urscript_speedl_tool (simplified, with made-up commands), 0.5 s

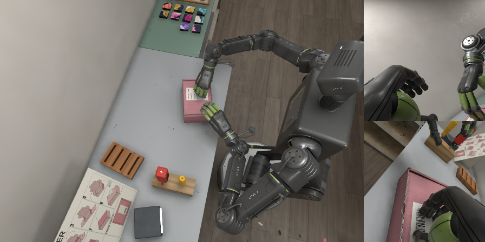R 109 1088 682, -5 100 0, -34 -2 -94, 31, tips 15 25 125, 21 70 126, 4 71 125, -13 70 122, -27 73 109. L 115 982 520, -51 43 74, 30 90 -31, 46, tips 15 -16 125, 21 -77 125, 4 -77 126, -13 -77 121, -27 -79 109. Base. Camera 2025, -1 90 43, 100 1 0

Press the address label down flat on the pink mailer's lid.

right: speedl(in_tool([-0.041, -0.104, -0.112, 0.01, -0.01, 0.21]), a=5)
right: rq_move(72)
right: set_thumb([-0.002, -0.036, -0.002])
right: set_index([0.000, 0.036, -0.001])
right: set_middle([0.001, 0.037, 0.000])
right: set_ring([0.000, 0.035, 0.000])
right: set_little([0.000, 0.032, 0.002])
left: speedl(in_tool([0.000, 0.000, 0.000, 0.00, 0.00, 0.00]), a=5)
left: rq_move(134)
left: set_thumb([0.000, 0.000, 0.000])
left: set_index([0.000, 0.000, 0.000])
left: set_middle([0.000, 0.000, 0.000])
left: set_ring([0.000, 0.000, 0.000])
left: set_little([0.000, 0.000, 0.000])
set_base([0.000, 0.000, 0.000])
